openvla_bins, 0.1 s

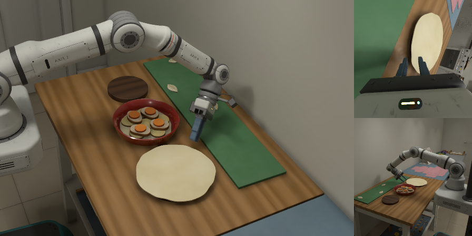R 58 63 1656, -33 94 -8, -25 -17 -95, 28. Base. Camera 1125, 5 -78 -62

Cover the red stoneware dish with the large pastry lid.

127 133 129 128 128 128 65 128 128 128
